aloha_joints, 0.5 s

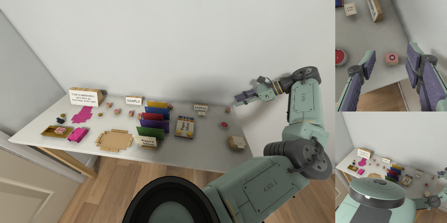R joints 69 89 -68 45 -61 104 -83, 745 -359 101, 26 63 -73, 92 -39 0, 48. Torso joints 571. Base. Camera 237 6 502, 70 5 -71, 7 -100 0
[1.212, 1.559, -1.191, 0.780, -1.073, 1.808, -1.445, 0.40, 0.571, 0.000, 0.000, 0.000]

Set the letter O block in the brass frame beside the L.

[1.181, 1.546, -1.206, 0.743, -1.090, 1.811, -1.499, 0.40, 0.571, 0.000, 0.000, 0.000]
